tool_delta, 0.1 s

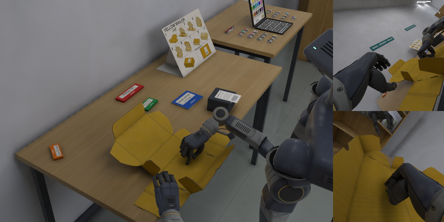R 96 1028 1126, -34 90 -29, -68 -44 -58, 0, tips 21 44 80, 17 51 125, 6 44 75, -10 40 66, -22 39 60. L 0 910 870, -26 51 82, -5 84 -54, 52, tips 15 -13 125, 21 -81 125, 4 -81 125, -13 -81 122, -28 -83 109. Base. Camera 1040, 0 57 82, 100 -1 0

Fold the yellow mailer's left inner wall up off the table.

R501497507501501500500t500500500i499503500m500500501r500500500l500500500 L495527463510494491501t500500500i500500500r500499500l500500500 B500500500
